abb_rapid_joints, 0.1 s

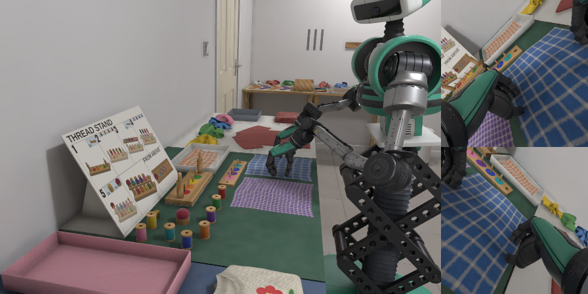R joints 9 54 -41 131 10 -65 54, 378 -150 15, 2 3 -100, 99 14 3, 30, tips 15 15 124, 21 61 126, 4 60 126, -13 61 122, -28 61 109. L joints 12 30 -46 125 -2 -76 47, 389 56 16, 3 -3 -100, -99 14 -3, 27, tips 14 -16 125, 21 -59 126, 4 -58 126, -13 -58 122, -28 -63 109. Torso joints 254. Base. Camera 331 1307 496, 21 -93 -30, -97 -22 1
T_ROB_R: MoveAbsJ [8.6,53.7,-40.9,131.2,10.1,-64.6,54.1], vmax, fine, tool0;
T_ROB_R: g_MoveTo 30.0;
T_ROB_R: Set_thumb [14.6,15.5,124.3];
T_ROB_R: Set_index [21.0,60.7,125.5];
T_ROB_R: Set_middle [4.0,60.2,125.7];
T_ROB_R: Set_ring [-12.6,61.1,121.6];
T_ROB_R: Set_little [-28.1,61.3,109.1];
T_ROB_L: MoveAbsJ [11.5,30.3,-45.6,124.6,-2.0,-76.0,47.3], vmax, fine, tool0;
T_ROB_L: g_MoveTo 27.2;
T_ROB_L: Set_thumb [14.4,-16.0,125.4];
T_ROB_L: Set_index [21.1,-58.7,125.7];
T_ROB_L: Set_middle [3.9,-57.7,125.8];
T_ROB_L: Set_ring [-12.9,-58.4,121.6];
T_ROB_L: Set_little [-27.6,-62.9,109.1];
Set_torso [254.2];
Set_base [0.0,0.0,0.0];

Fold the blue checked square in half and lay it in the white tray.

T_ROB_R: MoveAbsJ [8.5,53.5,-41.0,130.7,9.6,-64.1,54.1], vmax, fine, tool0;
T_ROB_R: g_MoveTo 22.0;
T_ROB_R: Set_thumb [14.6,18.6,124.0];
T_ROB_R: Set_index [21.0,55.7,125.5];
T_ROB_R: Set_middle [4.0,54.2,125.7];
T_ROB_R: Set_ring [-12.6,56.1,121.6];
T_ROB_R: Set_little [-27.5,56.3,109.1];
T_ROB_L: MoveAbsJ [11.3,30.4,-45.8,124.1,-2.5,-75.1,47.5], vmax, fine, tool0;
T_ROB_L: g_MoveTo 11.0;
T_ROB_L: Set_thumb [15.0,-26.7,124.6];
T_ROB_L: Set_index [21.1,-52.7,125.8];
T_ROB_L: Set_middle [3.9,-51.7,125.8];
T_ROB_L: Set_ring [-12.9,-52.9,121.7];
T_ROB_L: Set_little [-27.6,-57.8,109.1];
Set_base [0.1,-0.3,0.0];
